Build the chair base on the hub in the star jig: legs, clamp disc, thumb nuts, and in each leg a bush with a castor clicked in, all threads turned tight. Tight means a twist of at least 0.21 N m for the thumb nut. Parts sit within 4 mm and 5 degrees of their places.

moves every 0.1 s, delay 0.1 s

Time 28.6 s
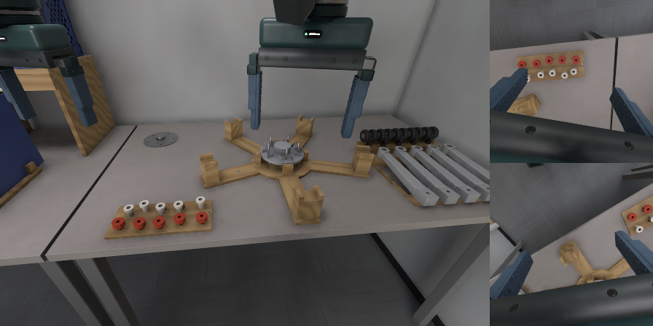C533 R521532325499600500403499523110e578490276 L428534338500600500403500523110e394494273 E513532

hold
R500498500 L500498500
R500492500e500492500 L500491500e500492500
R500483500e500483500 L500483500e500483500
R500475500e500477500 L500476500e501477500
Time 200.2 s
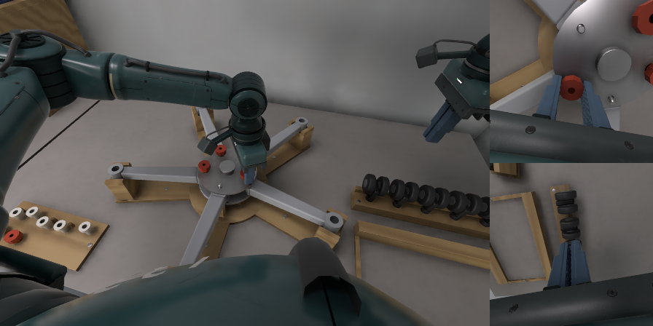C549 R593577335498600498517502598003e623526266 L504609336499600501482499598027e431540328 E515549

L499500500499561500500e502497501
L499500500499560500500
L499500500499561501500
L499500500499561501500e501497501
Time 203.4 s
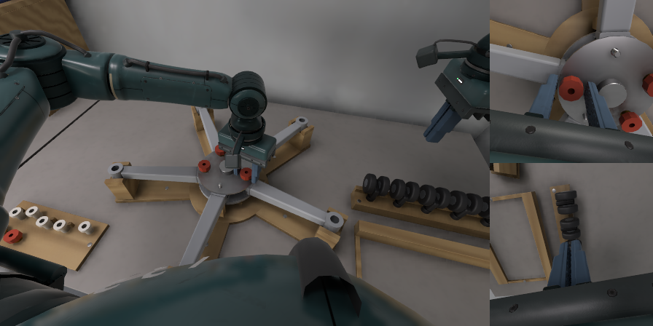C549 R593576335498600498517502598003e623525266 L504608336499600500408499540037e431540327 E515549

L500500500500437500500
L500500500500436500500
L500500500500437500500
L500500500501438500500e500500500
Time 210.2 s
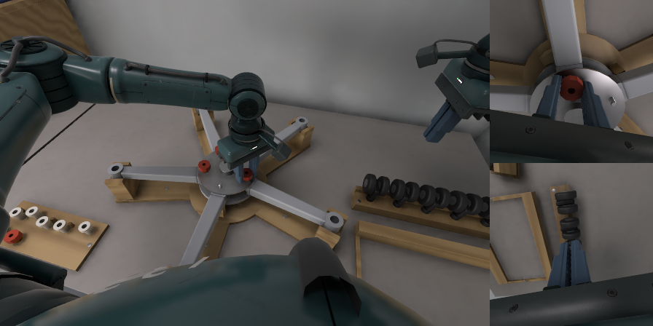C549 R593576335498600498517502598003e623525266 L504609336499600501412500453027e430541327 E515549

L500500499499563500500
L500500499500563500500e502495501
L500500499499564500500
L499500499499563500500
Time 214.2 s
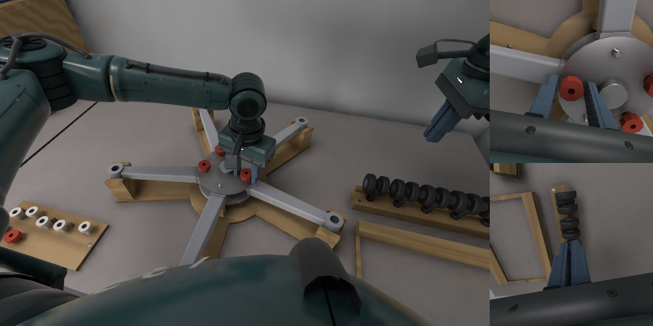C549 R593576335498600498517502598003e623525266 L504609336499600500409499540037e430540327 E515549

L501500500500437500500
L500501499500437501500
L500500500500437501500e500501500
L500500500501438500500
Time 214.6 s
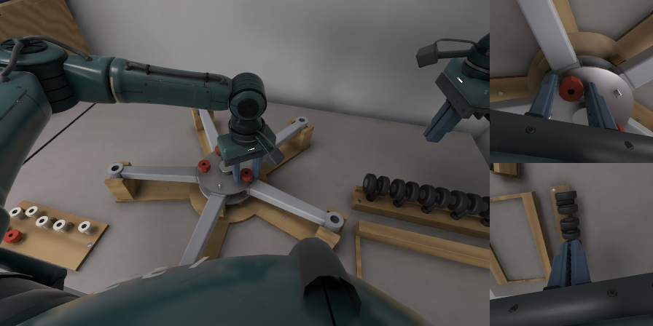C549 R593576335498600498517502598003e623525266 L504609336499600500412499453037e430541327 E515549

L500500500501437500500
L499500500500441500500e500501500
L500500500500462500500
L500499500500485500500
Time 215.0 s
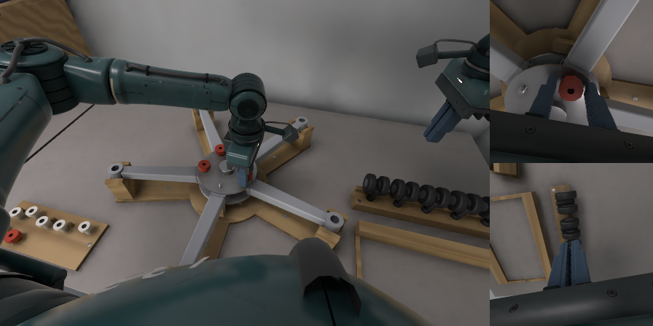C549 R593576335498600498517502598003e623525266 L504608336499600500476500403037e430541327 E515549

hold
L500500500
L500501500500505500484
L500501500500526500500
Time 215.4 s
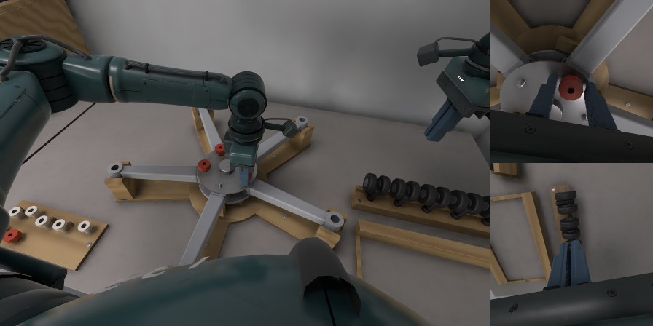C549 R593576335498600498517502598003e623525266 L504608336499600500481500402037e430541327 E515549

L500500500500548500500
L500500500500560500500e500498500
L500500499499563500500
L500500499499563500500e500497500
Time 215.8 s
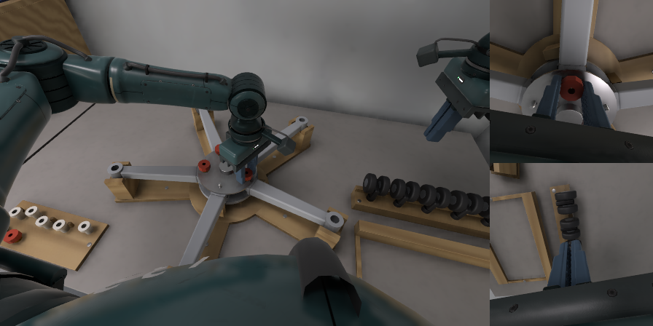C549 R593576335498600498517502598003e623526266 L504609336499600501425500434027e430542327 E515549

L500500499499564500490
L500500499499563500500e500497500
L500500499499563500500
L500500499499563500500
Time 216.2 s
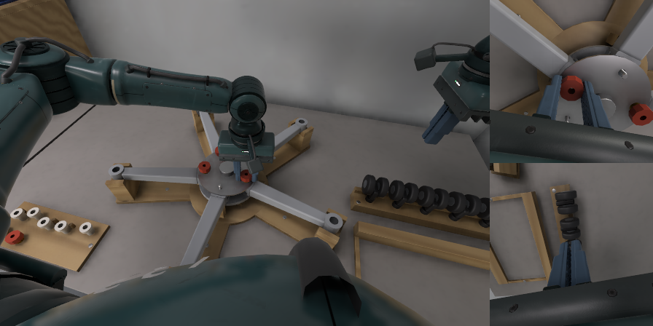C549 R593578335498600498517502598003e623526266 L504610336499600501402499519027e430542327 E515549

L500500499499563500500e502495501
L499500499499563500500
L499500499499563500500
L499500499499562501500
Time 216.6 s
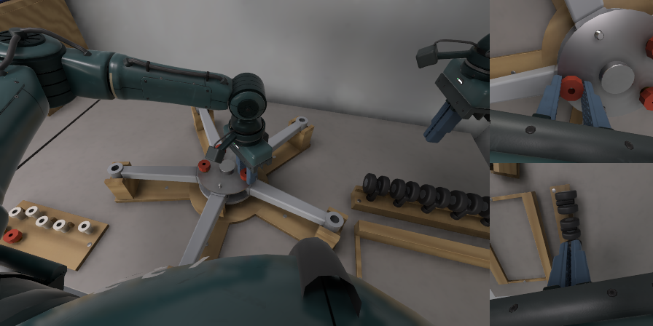C549 R593576335498600498517502598003e623525266 L504609336500600501453499588027e431539327 E515549

L499500500499562501500e501496501
L499500500499563501500
L499500500499563501500
L499500500500563501500e500497500
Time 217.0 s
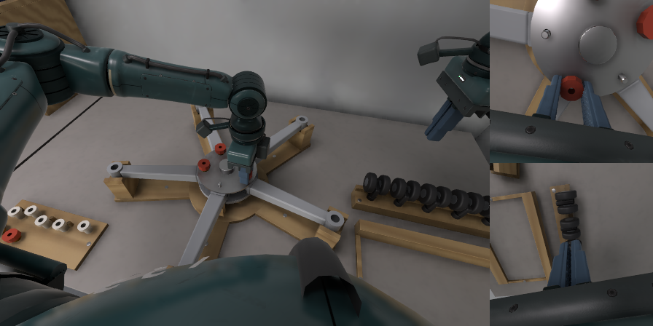C549 R593575335498600498517502598003e623525266 L504608336499600501539500592027e431538328 E515549

L499500500500563501500
L499500500500563501500
L499500500500564501500
L499500501500563501500e501496501
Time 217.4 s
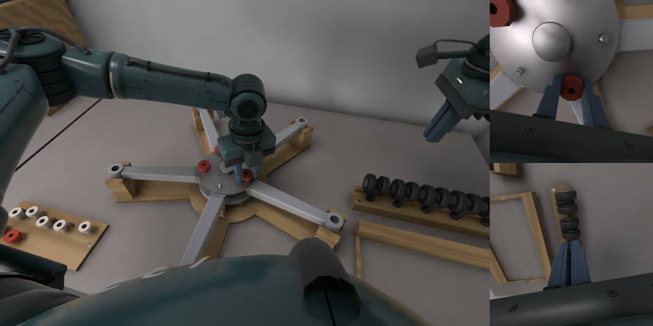C549 R593576335498600498517502598003e623525266 L504609336499600500596501526027e431538328 E515549

L499500501500562500500
L500500501500563500500
L500500501500563500500e501499501
L500500501500563500500
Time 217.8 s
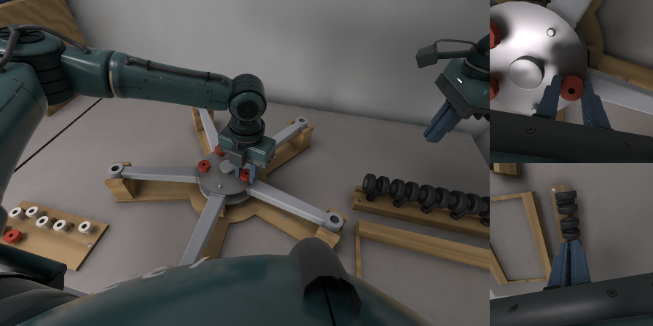C549 R593576335498600498517502598003e623525267 L504609336499600500581501441027e431538328 E515549

L500500500500555500500
L500500500500515500500e501499501
L500500500500471500510
L500500500500447500500
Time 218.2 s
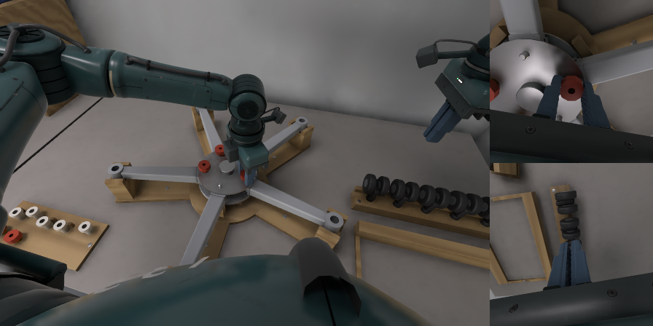C549 R593576335498600498517502598003e623525266 L504609336499600500547501412027e431538328 E515549

L500500500500442500500e500500501
L500500500500441500500
L500500500500441501500
L500500500500441501500e501499501
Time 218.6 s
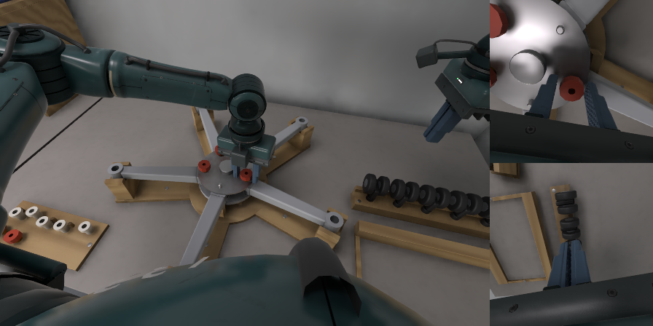C549 R593576335498600498517502598003e623525266 L504609336499600500597501475037e431538328 E515549

L500500500500442500500
L500500500501440500500
L500500500500441500500
L500500500500441500500e500501500
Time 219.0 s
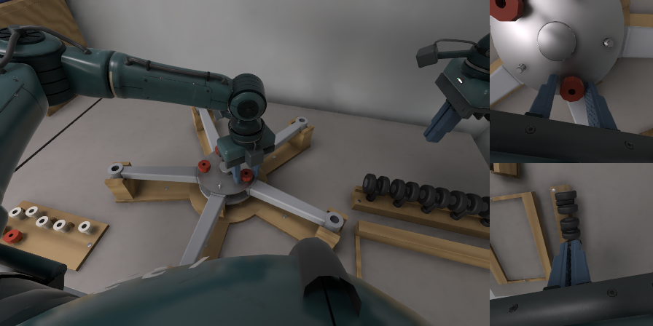C549 R593576335498600498517502598003e623525266 L504609336499600501584501555037e431538328 E515549

L500500500500441500500
L500500500500441500500
L500500500500441500500e500501500
L500500500500442501500
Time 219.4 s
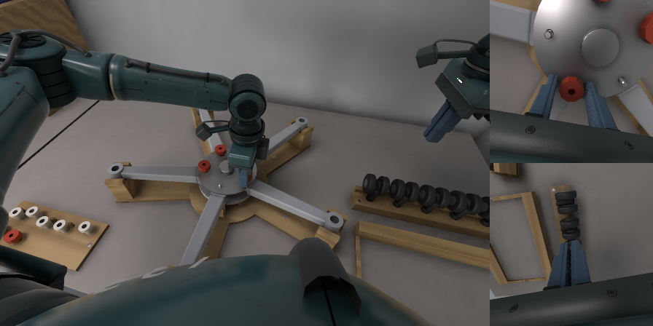C549 R593576335498600498517502598003e623525266 L504609336499600500514500599037e431539328 E515549

L501500500500442501500
L500500500500441500500e500500500
L500500500500441500500
L500500500500441500500
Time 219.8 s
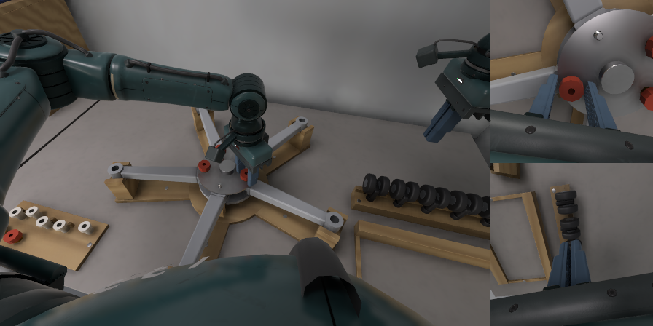C549 R593576335498600498517502598003e623525266 L504609336499600500436499577037e431539328 E515549

L500500500500442500500
L500500500501441500500
L500500500501449500484e500500500
L500500500500487500500
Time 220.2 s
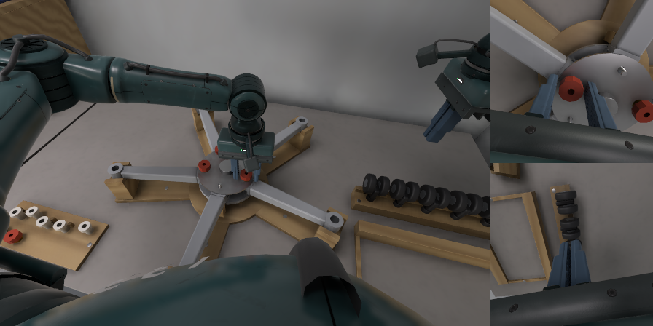C549 R593576335498600498517502598003e623525266 L504609336499600501400499505035e430541327 E515549

L500500500499530500500
L500500500500552500500
L500500500500557500500e500497500
L500500500500557500500
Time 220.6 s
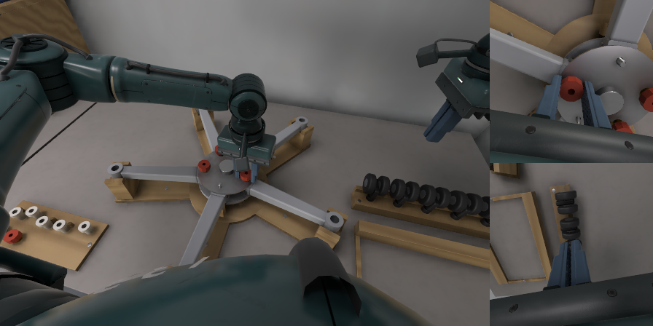C549 R593576335498600498517502598003e623525266 L504609336499600500410499543028e431541327 E515549

L500500500500557500490
L500500500500557500500e499498500
L500500500499558500500
L500500500499558500500e502495501
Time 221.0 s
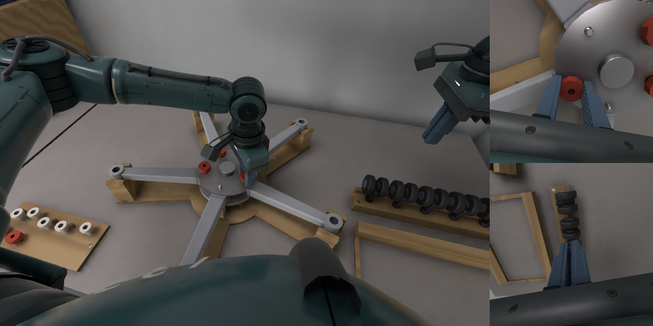C549 R593577335498600498517502598003e623526266 L504610336499600501469499595027e431541327 E515549

L500500500499558500500
L500500500499558500500
L500500500499555500500
L500500500499546500500e501496501
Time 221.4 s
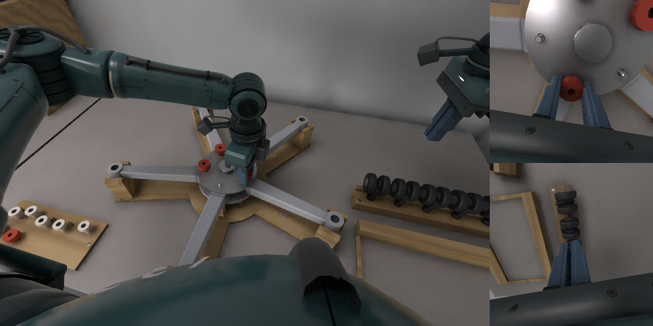C549 R593575335498600498517502598003e623525266 L504609336499600501548500588027e431538328 E515549

L500500500499536500500
L500500500500530500500
L500500500500530500500
L500500500500530500500
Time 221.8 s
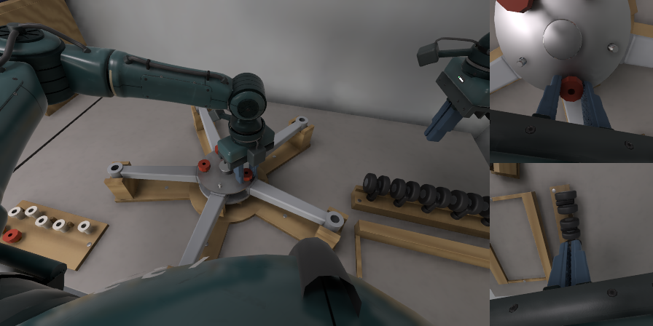C549 R593576335498600498517502598003e623525266 L504609336499600500585500552027e431537328 E515549

L500500500500529500500
L500500500500529500500
L500500500500529500500
L500500500500529500500e501496501
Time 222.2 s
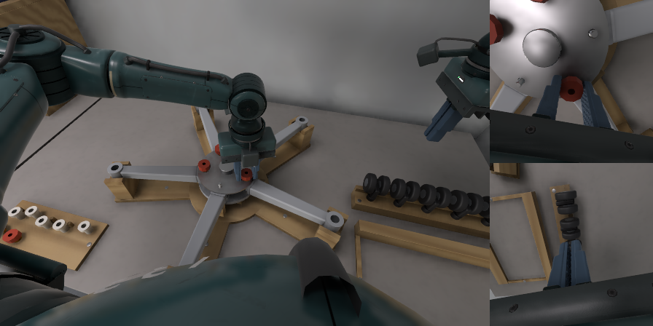C549 R593576335498600498517502598003e623525266 L504609336499600500599501512027e431538328 E515549

L500500500500529500500
L500500500500529500500
L500500500500529500500
L500500500500530500500
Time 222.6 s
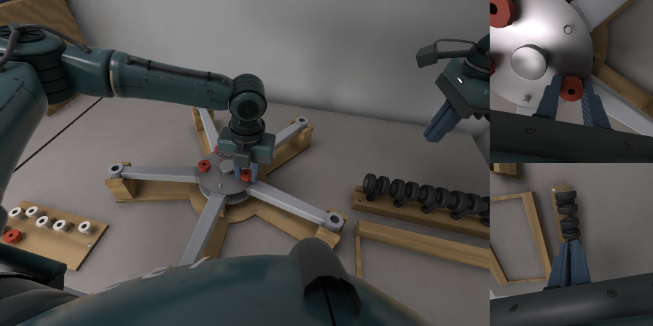C549 R593576335498600498517502598003e623525266 L504609336499600500596501471027e431538328 E515549

L500500500500528500500
R500500500 L500500500500500500500
hold
hold
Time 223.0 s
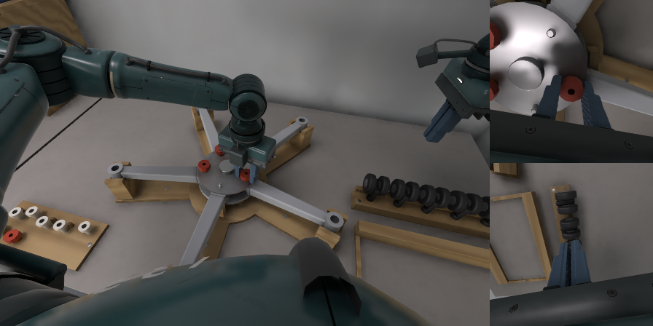C549 R593576335498600498517502598003e623525266 L504609336499600501589501455027e431538328 E515549

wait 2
L500500500500500500500
L500500500500506500500
L500500500500511500500
L500500500500510500500
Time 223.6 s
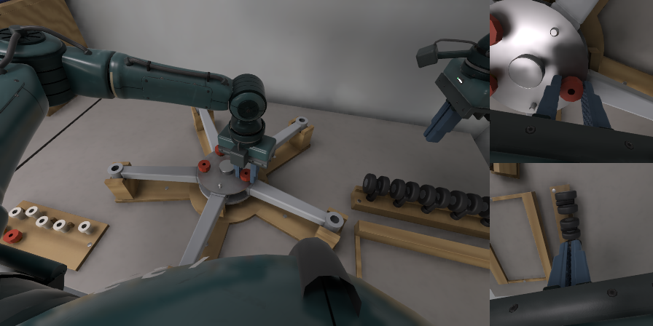C549 R593576335498600498517502598003e623525266 L504609336499600501589501455027e431538328 E515549

L500500500500506500500
hold
hold
L500500500500501500510
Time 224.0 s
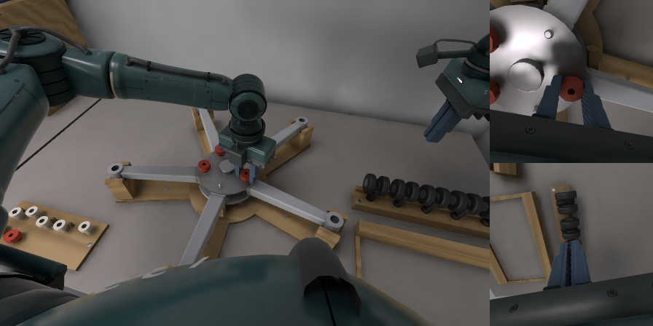C549 R593576335498600498517502598003e623525266 L504609336499600501585501447027e431538328 E515549

hold
hold
hold
L500498500
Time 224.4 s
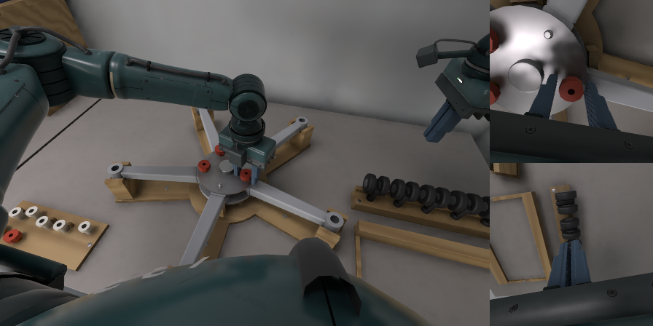C549 R593576335498600498517502598003e623525266 L504609336499600501585501447037e431538328 E515549

L499488500
L494478499500496500500
L475480496500480500500e473485492
L455488492500463500500
